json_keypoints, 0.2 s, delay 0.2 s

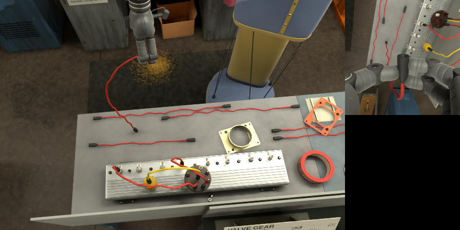R 719 -387 592, 24 4 -97, 76 61 22, 8, tips 0 -16 157, 15 16 159, -15 14 159. Base. Camera 1197 -87 1350, -38 -17 -91, -35 94 -3
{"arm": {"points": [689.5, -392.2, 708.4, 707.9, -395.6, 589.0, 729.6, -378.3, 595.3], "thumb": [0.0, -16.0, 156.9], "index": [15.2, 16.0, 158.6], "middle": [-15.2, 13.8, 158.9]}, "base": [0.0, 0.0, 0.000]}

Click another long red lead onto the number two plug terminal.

{"arm": {"points": [663.8, -340.6, 630.8, 705.2, -326.5, 518.6, 716.2, -311.6, 526.3], "thumb": [0.0, 4.3, 143.7], "index": [15.2, -2.2, 148.9], "middle": [-15.2, -4.5, 148.6]}}
